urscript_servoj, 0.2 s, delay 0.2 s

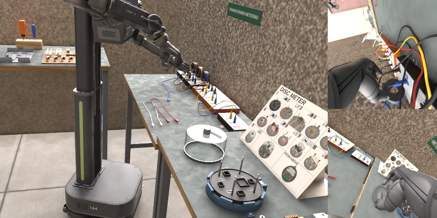R joints 21 112 -32 135 74 -37 39, 395 -342 352, 0 0 -100, 98 17 0, 12, tips 14 22 91, 14 57 92, 5 37 62, -8 34 55, -18 33 50. L joints -24 48 3 80 -24 31 -2, 434 463 98, 85 26 -46, -36 92 -14, 12, tips 14 -23 90, 14 -56 91, 5 -37 60, -8 -33 55, -18 -33 49. Torso joints 866. Base. Camera 538 -1632 731, -11 91 -40, 98 16 8
servoj([0.3671, 1.9509, -0.5562, 2.3636, 1.2911, -0.6451, 0.6872]) # right
rq_move(217) # right
set_thumb([0.014, 0.022, 0.091]) # right
set_index([0.014, 0.057, 0.092]) # right
set_middle([0.005, 0.037, 0.062]) # right
set_ring([-0.008, 0.034, 0.055]) # right
set_little([-0.018, 0.033, 0.050]) # right
servoj([-0.4201, 0.8449, 0.0571, 1.4039, -0.4133, 0.5429, -0.0350]) # left
rq_move(218) # left
set_thumb([0.014, -0.023, 0.090]) # left
set_index([0.014, -0.056, 0.091]) # left
set_middle([0.005, -0.037, 0.060]) # left
set_ring([-0.008, -0.033, 0.055]) # left
set_little([-0.018, -0.033, 0.049]) # left
set_torso([0.866])
set_base([0.000, 0.000, 0.0000])

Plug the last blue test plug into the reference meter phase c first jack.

servoj([0.3658, 1.9491, -0.5534, 2.3629, 1.2911, -0.6477, 0.6873]) # right
rq_move(218) # right
set_thumb([0.014, 0.021, 0.091]) # right
set_index([0.015, 0.057, 0.092]) # right
set_ring([-0.008, 0.033, 0.055]) # right
servoj([-0.5983, 1.0484, -0.0407, 1.8062, -0.2961, 0.0071, 0.2492]) # left
rq_move(216) # left
set_thumb([0.014, -0.022, 0.091]) # left
set_middle([0.005, -0.037, 0.063]) # left
set_ring([-0.008, -0.034, 0.054]) # left
set_base([0.000, 0.000, -0.0001])
